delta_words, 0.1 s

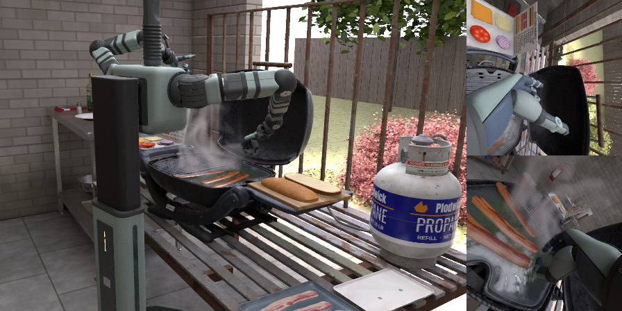R 78 438 1823, -9 99 9, -70 -13 70, 7, tips 15 26 90, 15 53 92, 5 37 62, -8 34 56. L -191 73 2081, 93 -2 36, 22 -76 -61, 61, tips 13 10 103, 13 -89 104, 5 -36 62, -8 -34 55. Base. Camera 772, 1 24 97, 100 -2 0

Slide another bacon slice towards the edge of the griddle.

R left 15 down 29 away 47 tipnear 2 ccw 5 tipright 2 close 1t500501499i500500500m500500500r500500500 L down 1 away 2t500500501i500500500m500500500r500500500 B500500500
